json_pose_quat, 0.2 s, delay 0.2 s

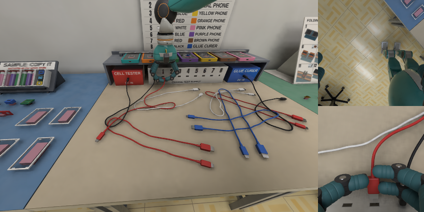R 456 -394 40, -2 0 -100, 67 74 -1, 7, tips 0 -11 129, 12 10 131, -12 16 130. L 346 331 491, 0 0 -100, 0 -100 0, 126, tips 0 75 145, 12 -74 147, -12 -74 147. Base. Head -46 39. Camera 168 -61 255, 54 -56 -63, -72 -70 0
{"right": {"position": [0.456, -0.394, 0.040], "rotation": [0.011, -0.358, -0.934, 0.003], "gripper": 0.007, "thumb": [0.000, -0.011, 0.129], "index": [0.012, 0.010, 0.131], "middle": [-0.012, 0.016, 0.130]}, "left": {"position": [0.346, 0.331, 0.491], "rotation": [0.001, -1.000, 0.000, 0.000], "gripper": 0.126, "thumb": [0.000, 0.075, 0.145], "index": [0.012, -0.074, 0.147], "middle": [-0.012, -0.074, 0.147]}, "base": [0.000, 0.000, 0.000], "head": [-0.800, 0.682]}

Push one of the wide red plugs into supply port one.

{"right": {"position": [0.461, -0.398, 0.040], "rotation": [0.011, -0.358, -0.934, 0.006], "gripper": 0.000, "thumb": [0.000, 0.003, 0.119], "index": [0.012, -0.004, 0.122], "middle": [-0.012, 0.003, 0.123]}, "left": {"position": [0.346, 0.331, 0.490]}, "head": [-0.798, 0.682]}
